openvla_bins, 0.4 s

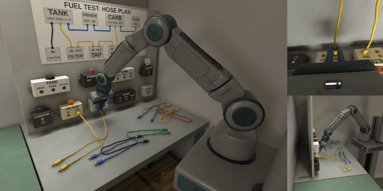R -246 74 940, -30 73 61, -76 21 -62, 12. Camera 509, 4 -93 -37

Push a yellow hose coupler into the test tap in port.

123 126 133 128 128 128 0
